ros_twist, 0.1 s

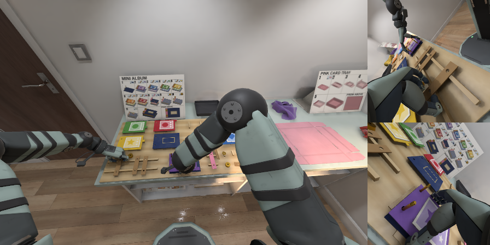R 442 -1 24, 1 3 -100, 100 4 1, 81, tips 14 -17 100, 18 93 102, 3 90 105, -10 91 101. L 464 308 19, 0 1 -100, -1 100 1, 21, tips 14 -16 90, 14 -62 91, 5 -37 63, -8 -33 55. Base. Camera 136 -3 616, 71 -4 -71, -6 -100 0

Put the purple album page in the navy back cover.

right_twist: {linear: {x: 0.000, y: 0.000, z: 0.000}, angular: {x: 0.00, y: 0.00, z: 0.00}}
right_gripper: {position: 0.081}
right_thumb: {thumb_x: 0.000, thumb_y: 0.000, thumb_z: 0.000}
right_index: {index_x: 0.000, index_y: 0.000, index_z: 0.000}
right_middle: {middle_x: 0.000, middle_y: 0.000, middle_z: 0.000}
right_ring: {ring_x: 0.000, ring_y: 0.000, ring_z: 0.000}
left_twist: {linear: {x: -0.016, y: 0.001, z: 0.002}, angular: {x: -0.01, y: 0.00, z: -0.04}}
left_gripper: {position: 0.021}
left_thumb: {thumb_x: 0.000, thumb_y: 0.000, thumb_z: 0.000}
left_index: {index_x: 0.000, index_y: 0.000, index_z: 0.000}
left_middle: {middle_x: 0.000, middle_y: 0.000, middle_z: 0.000}
left_ring: {ring_x: 0.000, ring_y: 0.000, ring_z: 0.000}
cmd_vel: {linear: {x: 0.000, y: 0.000}, angular: {z: 0.00}}
